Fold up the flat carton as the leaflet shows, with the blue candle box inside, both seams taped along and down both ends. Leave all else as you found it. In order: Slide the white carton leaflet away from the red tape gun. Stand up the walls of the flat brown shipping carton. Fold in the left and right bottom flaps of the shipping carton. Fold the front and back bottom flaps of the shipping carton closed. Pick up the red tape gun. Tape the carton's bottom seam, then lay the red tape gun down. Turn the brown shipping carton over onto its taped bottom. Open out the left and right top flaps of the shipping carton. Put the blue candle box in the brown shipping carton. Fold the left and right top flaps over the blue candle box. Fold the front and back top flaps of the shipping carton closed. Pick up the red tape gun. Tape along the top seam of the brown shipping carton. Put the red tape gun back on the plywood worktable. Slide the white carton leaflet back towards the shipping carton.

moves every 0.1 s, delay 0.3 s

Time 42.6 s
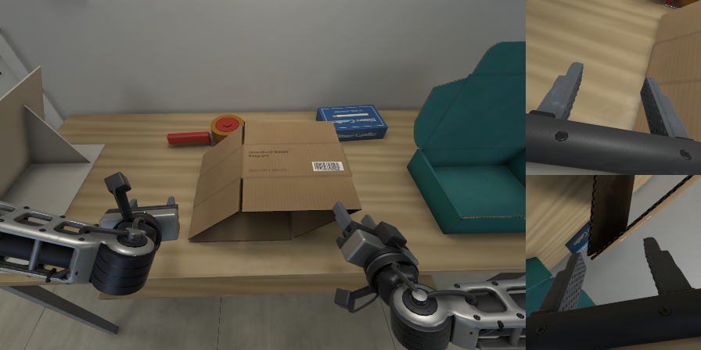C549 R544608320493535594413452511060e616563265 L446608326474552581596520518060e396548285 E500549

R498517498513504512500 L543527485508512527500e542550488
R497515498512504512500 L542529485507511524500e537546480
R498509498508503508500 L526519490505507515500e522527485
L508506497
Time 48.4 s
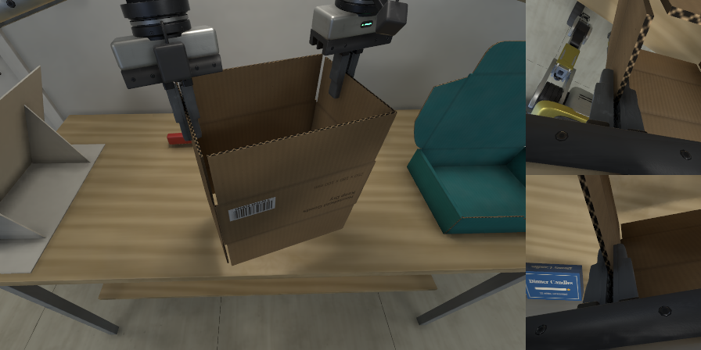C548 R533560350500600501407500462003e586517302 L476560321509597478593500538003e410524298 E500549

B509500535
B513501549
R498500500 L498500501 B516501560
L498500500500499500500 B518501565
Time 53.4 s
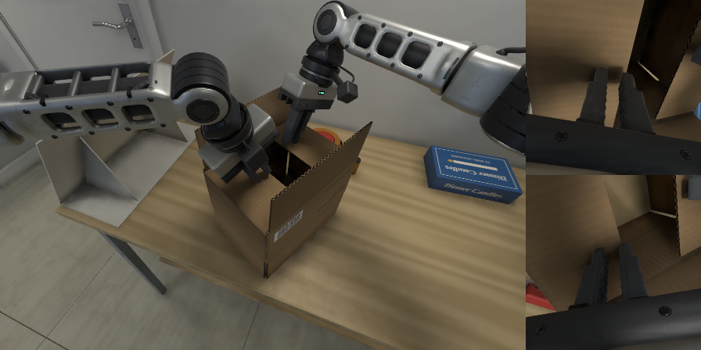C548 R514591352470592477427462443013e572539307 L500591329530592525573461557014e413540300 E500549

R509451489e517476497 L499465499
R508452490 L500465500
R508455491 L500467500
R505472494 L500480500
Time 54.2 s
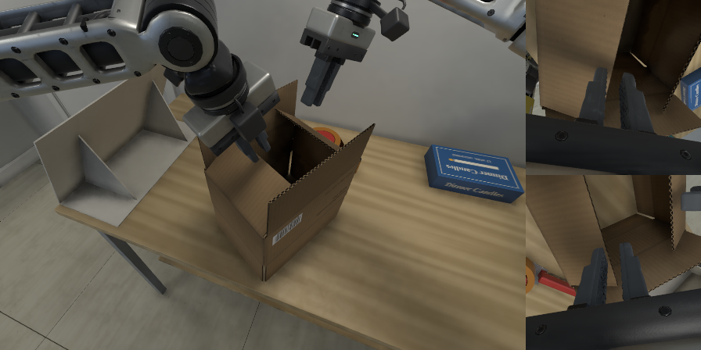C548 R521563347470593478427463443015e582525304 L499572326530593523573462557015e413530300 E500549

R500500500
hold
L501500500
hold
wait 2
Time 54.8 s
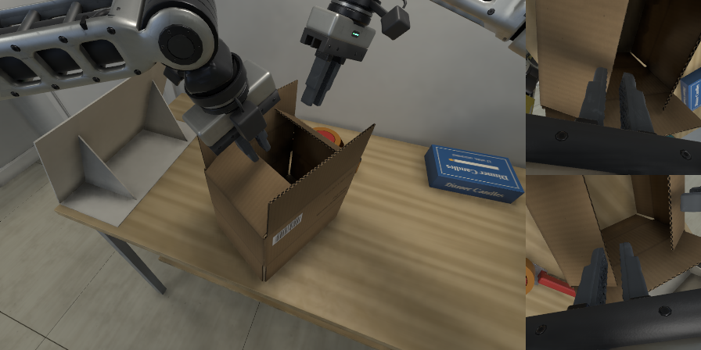C549 R521563347470593477427463443015e582525304 L499572326530593523573462557015e413530300 E500549

R509499489508501500500 L480502505498499503500
R519498478516501500515 L461504512495498507540e481495491
R524497472519500500500 L466505519491497511540e496492498
R524497472519500501500 L481506525489497514540e519492510
R524498473518500501500 L507506524489497513540e539494518
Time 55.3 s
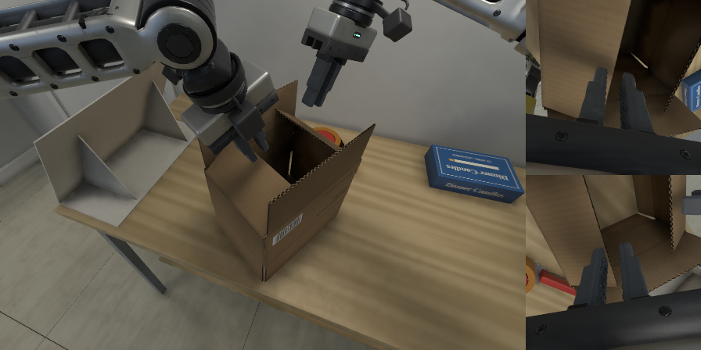C549 R523563345470594482427465442015e586525302 L496572326528594522573465558015e411530299 E500549

R524497473518500500500 L531504519491497511538e556494521
R524496472519500500500 L544503513494498509500e564495518
R522497473518500500500 L545503510496498506500e559495511
R513505483511500500500 L529511506498499503500
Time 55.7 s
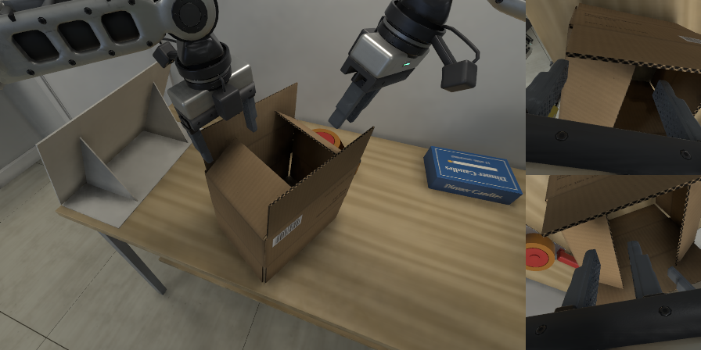C549 R532563335469595507426481435030e609527288 L487575335512599510575484565087e417528302 E500549

R503513495 L510519502
R497518501 L501524501
R498518502 L500525501
R499518502 L501526500
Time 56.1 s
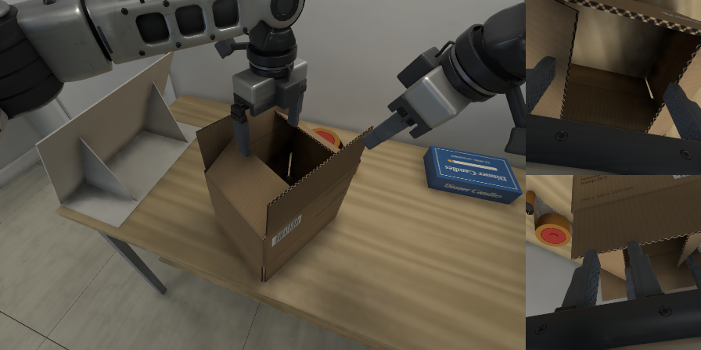C548 R542562323469589534426500433030e621528272 L504578341500600500573500568110e440527308 E500549

R498517503 L501525500
R491511509 L500518500
R485505517
R482502521
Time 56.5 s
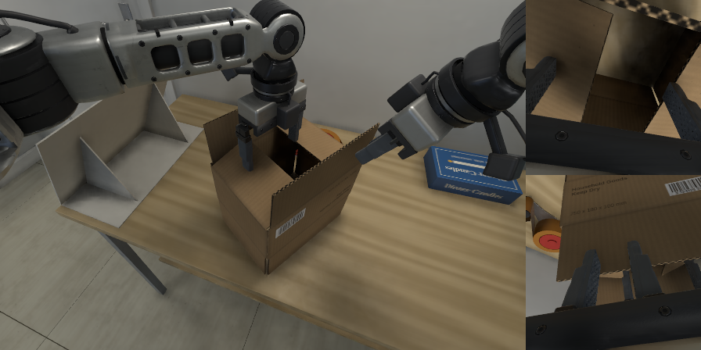C548 R541570323469589534426500433030e621531272 L505588341501600500574499568110e441532308 E500549

R481502521
R480509522 L501503499500500500500
R480518523
R484526518
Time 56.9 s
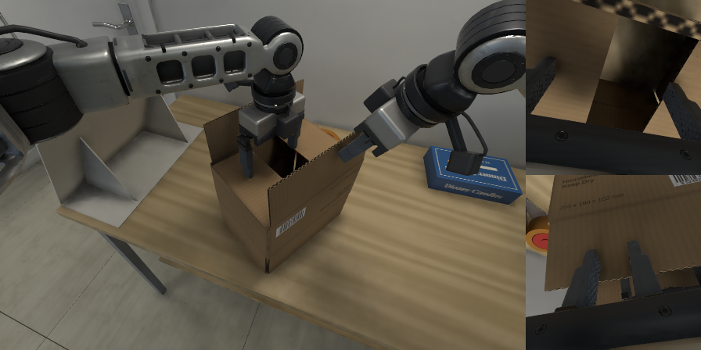C548 R537574328469589533426500433030e617532279 L505592341500600500573500568110e441534308 E500549

R490530512
R497529506
R501525501
R502520499e500503500
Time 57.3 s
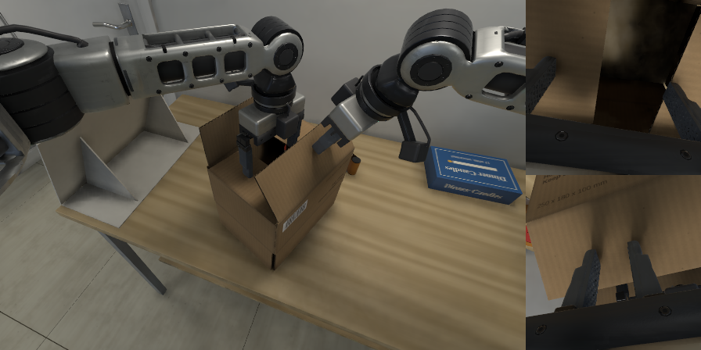C548 R528578338469589534426500432030e609535287 L505592342500600501573500568110e441534308 E500549

R503517499
R503512499
L499502501
hold
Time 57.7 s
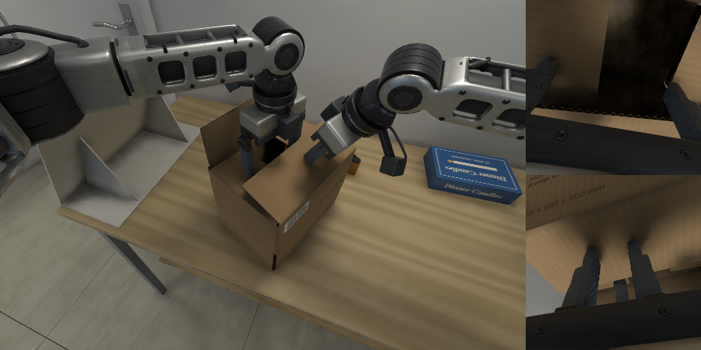C548 R526587340468588535426499433030e608538288 L505592341500600500573500568110e441534308 E500549

hold
L492486497500500500460
L485471493500500500460
Re500500500 L483463491500500500460e480479498
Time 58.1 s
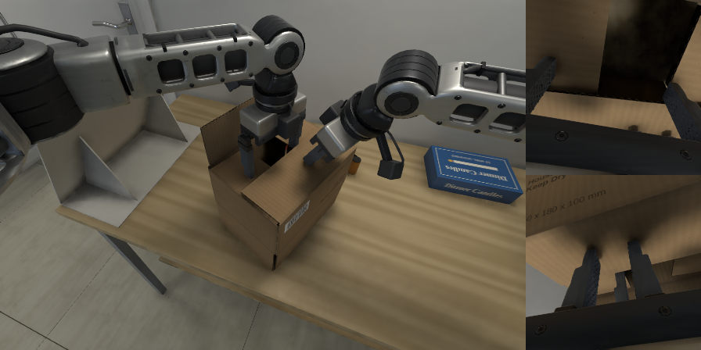C548 R526588340468588535426500432030e607539288 L505591341500600500573500568110e441534308 E500549

L483463491500500500460e481477497
L481466494500500500464
L477469498500500501500
L470474507504500504500
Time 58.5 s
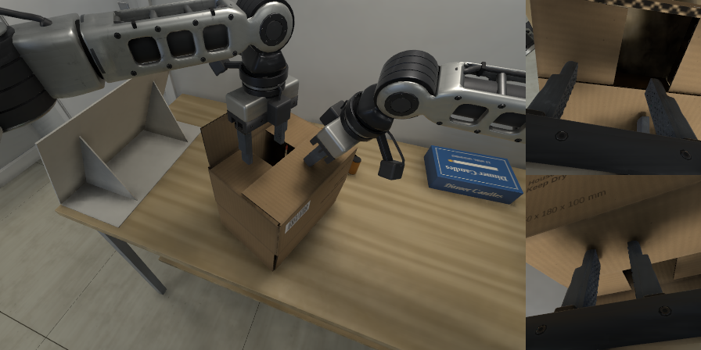C548 R526588340468588534426500432030e608538288 L500581338500600500573500568066e435529307 E500549

L464480514508500508500
L462490516509500509500
L466501516509500509500
L478517510506500506500
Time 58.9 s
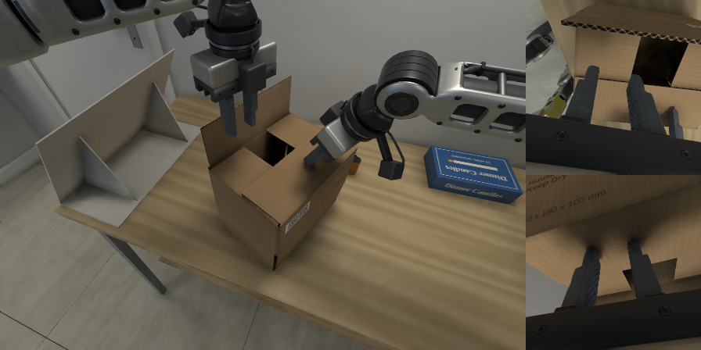C548 R526588340468589534426500432030e608538288 L491568337499600502573499568030e426521305 E500549

L493528500
L512522484e503506502
L527510470
L529510468
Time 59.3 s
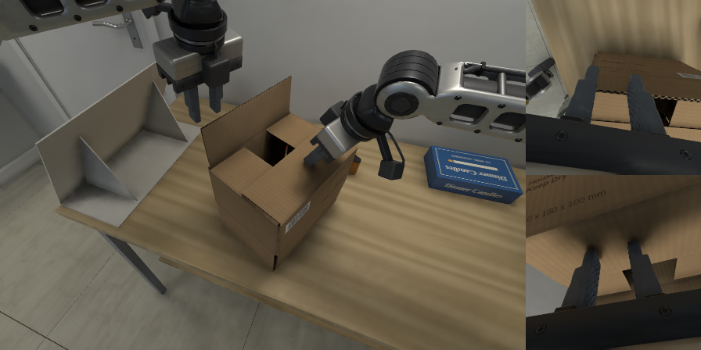C548 R526588340469589534426500432030e608538288 L475567343486598516573499568030e419520302 E500549

L525517474
L519525481
L513529486
L506529492
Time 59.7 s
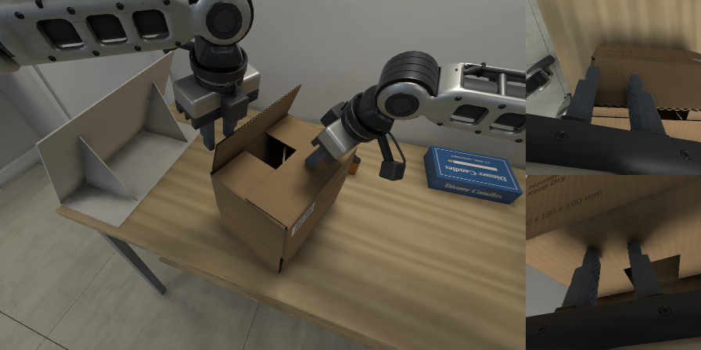C548 R527589340469589534426500432029e608538288 L482574335485598516573499568030e422522304 E500549

L501526496
L499520499
R502500499 L498509500
R505482495 L497486502
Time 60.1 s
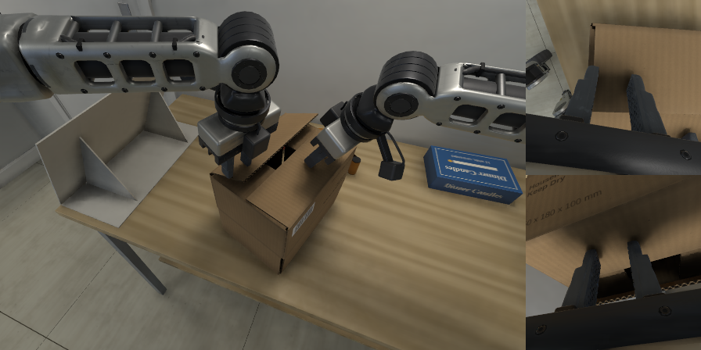C548 R526589340469589534426500432029e607538288 L489584328486598517573498568031e426528305 E500549

R508462492 L495463504
R508451491 L495452505e496472497
R507453492 L497454504
R504471495 L498472503
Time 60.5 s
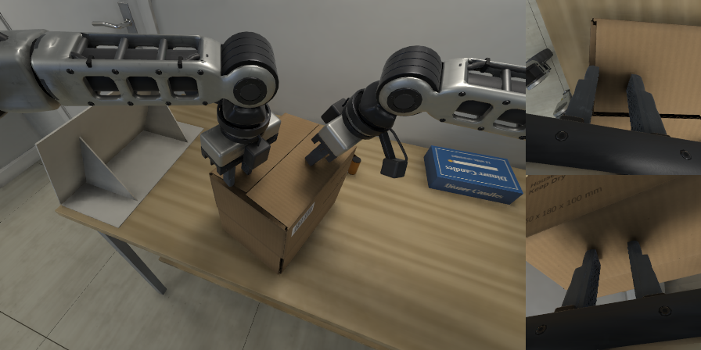C549 R527585339469589534426500433029e608537288 L489586327486598516573499568030e426529305 E500549

L499491501
R500500500
hold
hold
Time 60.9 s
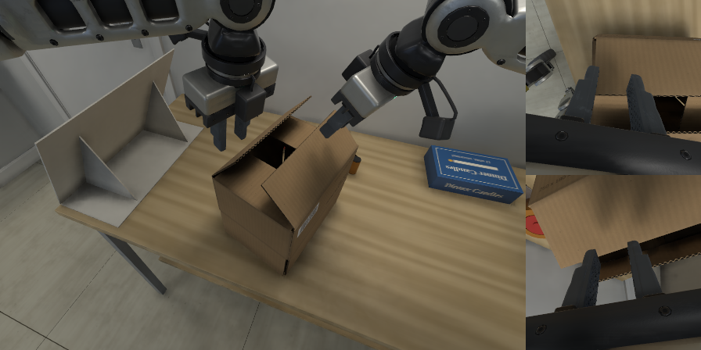C548 R530568336469589534426500433030e611529286 L487568329486598516573499568030e425519304 E500549

R500500500
B500500502
B500500509
B500500518
B500500528
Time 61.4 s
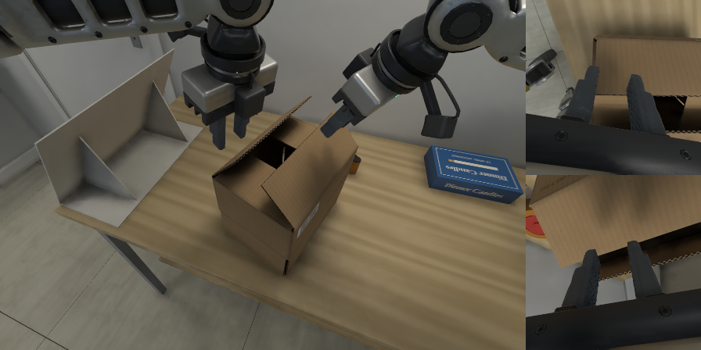C549 R530567336469589534426500433030e611529286 L487568329486598516573500568030e425518304 E500549

R499500500 B500500538
L499500500 B500500546
R499500500 B500500554
B500500560
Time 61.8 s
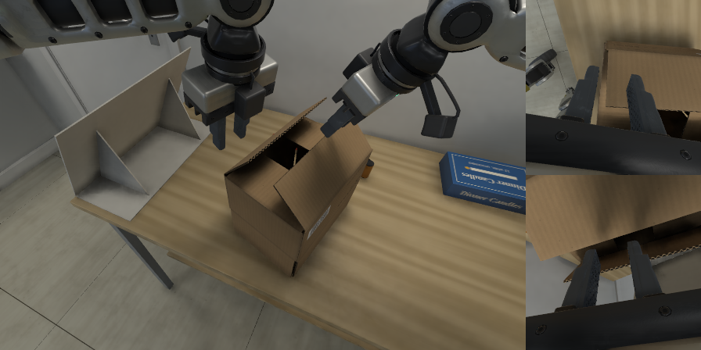C549 R530567336469589534426500433030e611529284 L487568329486598516573500568030e426519305 E500549

R499500500 B500500566
B500500571
L499500500 B500500575
B500500577
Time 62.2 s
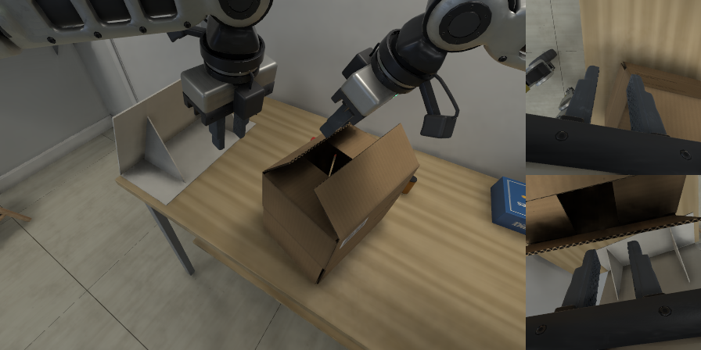C549 R529567336469589534426500432030e612529283 L487568329486598516573500568030e427519306 E500549

B500500578
R500500500 B500500578
B500500577
B500500574
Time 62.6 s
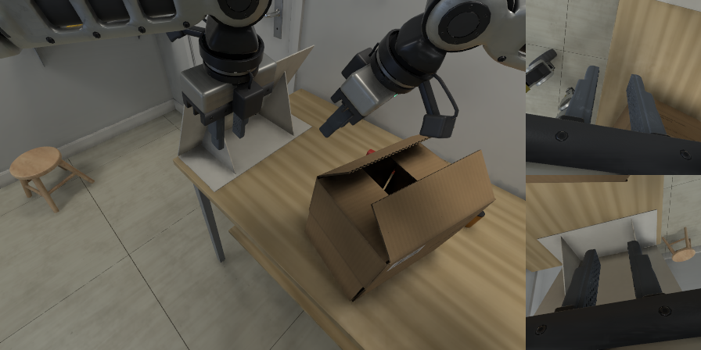C549 R529567336469589534426500432030e610529286 L487568329486598516573500568030e424519304 E500549

B500500571
B500500566
B500500560
L501500500 B500500553
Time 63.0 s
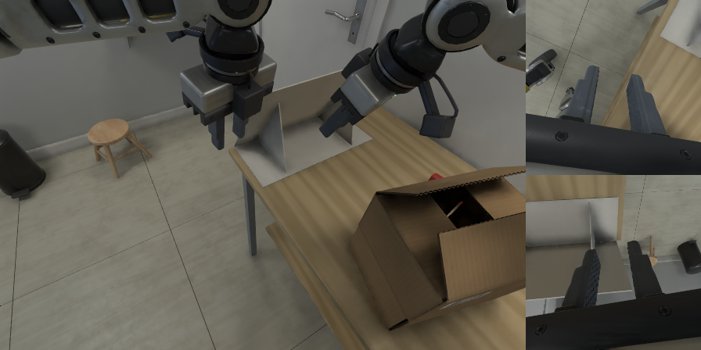C549 R529567336469589534426500433030e612529283 L487568329486598516573500568030e427519306 E500549

R501500500 B500500545
B500500536
B500500528
B500500519
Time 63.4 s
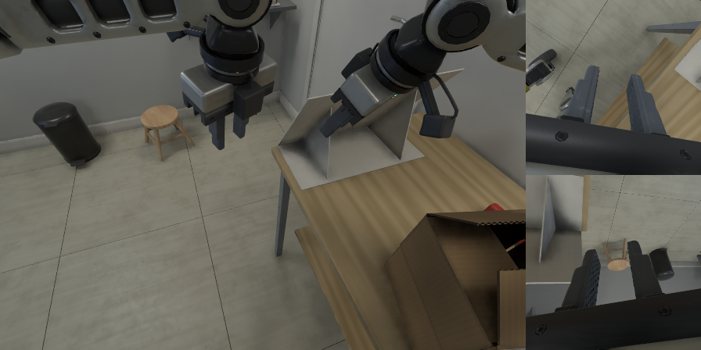C549 R529567336469589534426500433030e611529284 L487568329486598516573499568030e426519305 E500549

R501500500 L501500500 B500500509
hold
hold
hold
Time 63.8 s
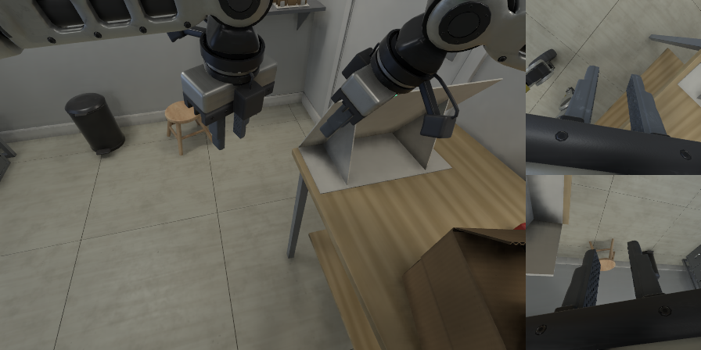C549 R530567336469589534426500433030e610529286 L487568329486598516573500568030e425519304 E500549

hold
R523492492494511503500
R546484483488523507500
R554482480486527508500
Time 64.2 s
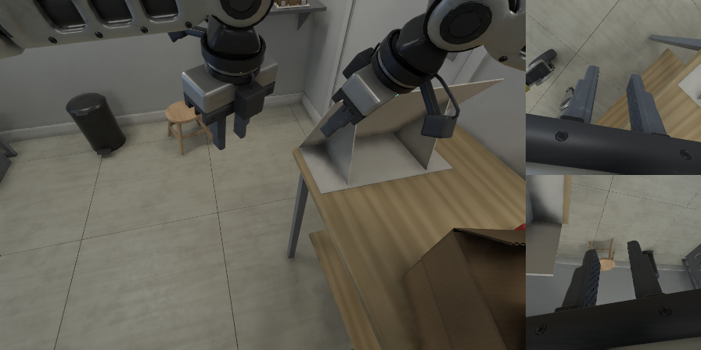C549 R530567336469589534426500433030e610529286 L487568329486598516573500568030e425519304 E500549

R553485481486527508500
R552488482487527508500
R552490482487527507530
R552492483487527507500
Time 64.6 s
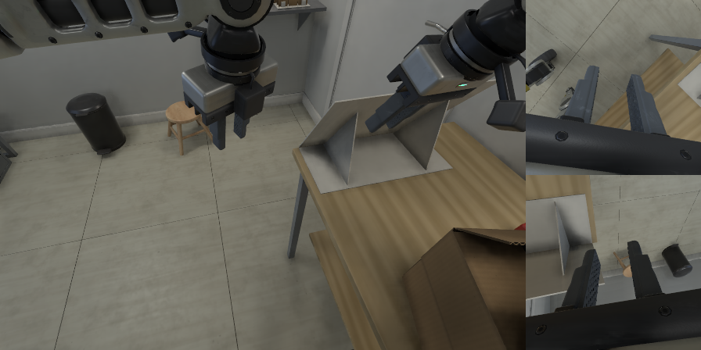C548 R548561330471591528409483461030e619528275 L487568329486598516573500568030e425519304 E500549

R552495485488528507500
R551498487489528507500
R550500487489528507500
R549503488489528507500
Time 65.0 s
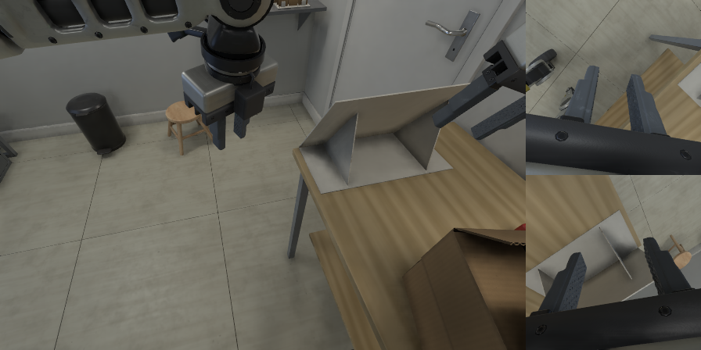C548 R569557323471593523405470500060e628528257 L487568329486598516573500568030e425519304 E500549

R548505489490528507500
R547507490491528506500
R546509491491528506500
R545512492491529506500
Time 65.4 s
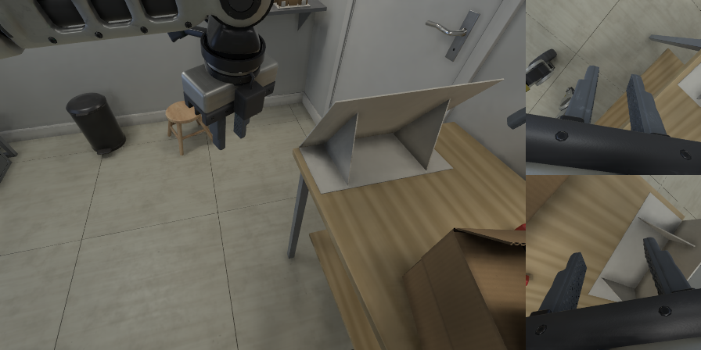C549 R594557317469593521422463550060e631528241 L487568329486598516573500568030e425519304 E500549

R544515492492529506500
R542518493492529506500e500502488
R540520493492529506500e500503492
R539523494493529505500e500501493
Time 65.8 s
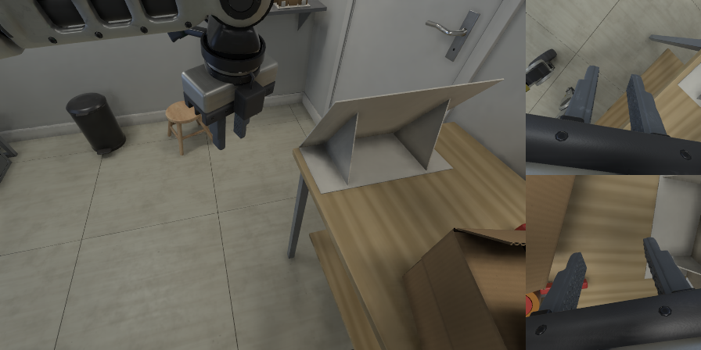C549 R614562313469593521456466583060e632528232 L487568329486598516573500568030e425519304 E500549

R537525494493529505500e500500494
R535528495494529505500
R534531495494529505500
R531534495494530504500
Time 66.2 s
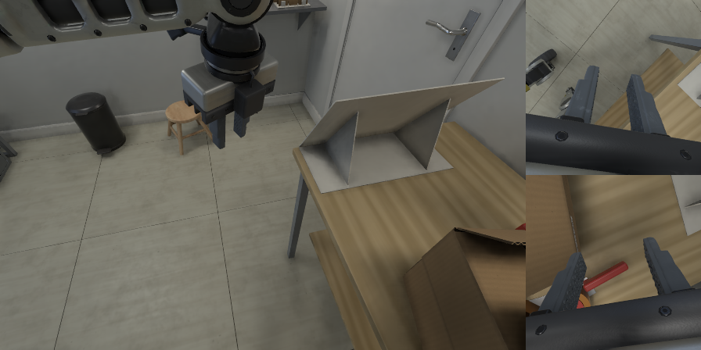C549 R632571310471593524500475597060e631528227 L487567329486598516573500568030e425518304 E500549

R528536495495530504500
R526538495496530504500
R524541495496530504500
R520545494496530504500
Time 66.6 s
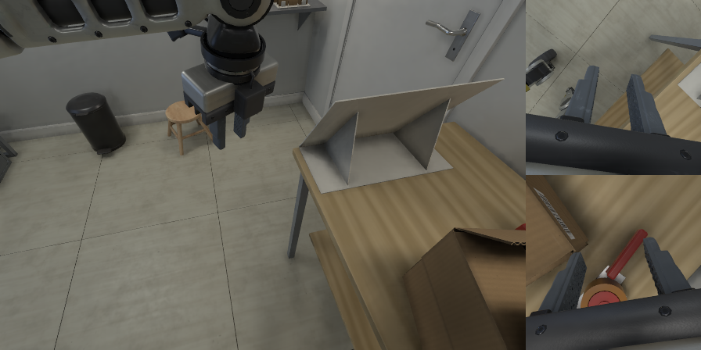C549 R647585308475593528545486588060e631528227 L487567329486598516573500568030e425518304 E500549

R516547493496530504500
R512550492497530503500
R509548493497528503500
R505530495498517501500
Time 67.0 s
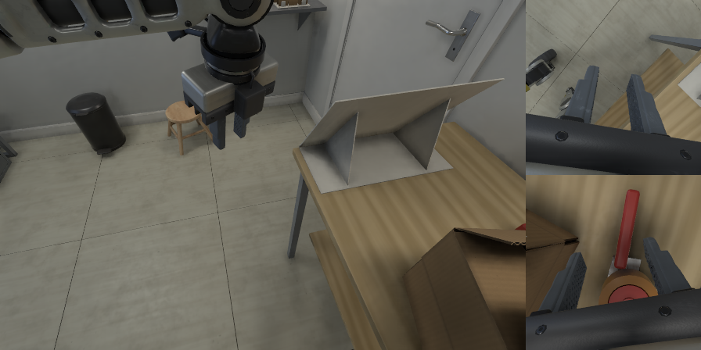C549 R657605305483593531581496558060e631529229 L487567329486598516573500568030e425518304 E500549

hold
hold
R500499500
R500502501
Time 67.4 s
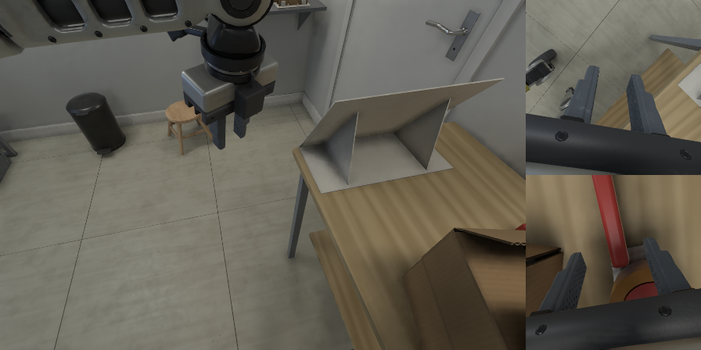C549 R660621303490594532596500529060e631531234 L487567329486598516573500568030e425518304 E500549

R499514505500498500500
R498527509500497500500
R498532510500497500500
R498531509500497500500
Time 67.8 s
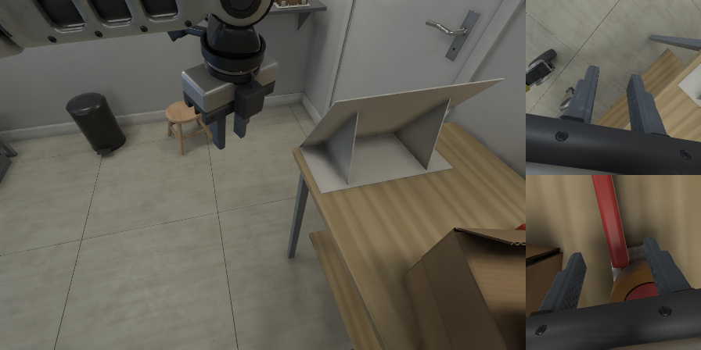C549 R660622303490594532595500530060e632531234 L487567329486598516573500568030e425518304 E500549

R498524507e496513523
R498516506
R499508504
hold
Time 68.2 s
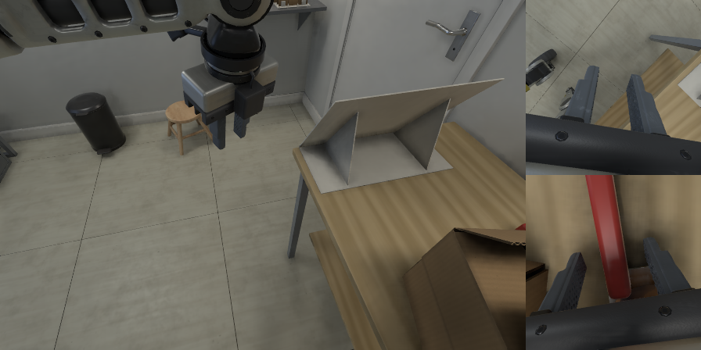C549 R659634307488594532594500534060e630537245 L487567329486598516573500568030e425518304 E500549

hold
R500499500500500500460
R500499500500500500460
R500500500500500500460
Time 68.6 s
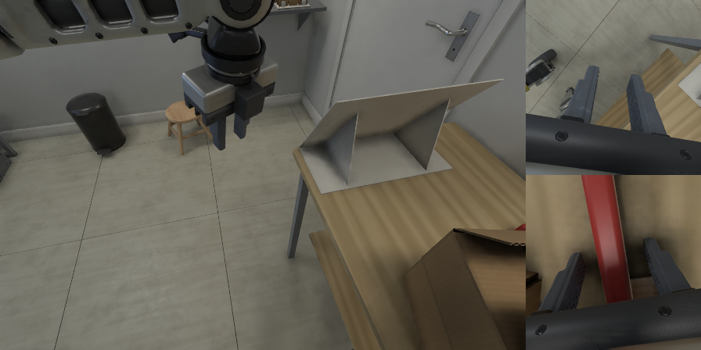C549 R658639308488594532594500534060e629540249 L487568329486598516573500568030e425519304 E500549

R500500500500500500478
hold
hold
R500499500
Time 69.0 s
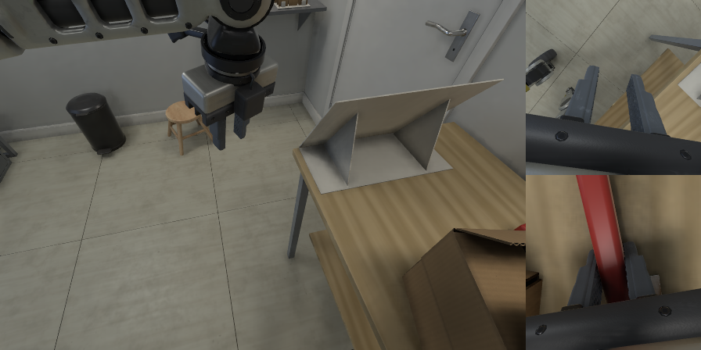C548 R659639308489594532594500534022e629540249 L487568329486598516573500568030e425519304 E500549

R500493500
R500487500
R501489499
R500494500
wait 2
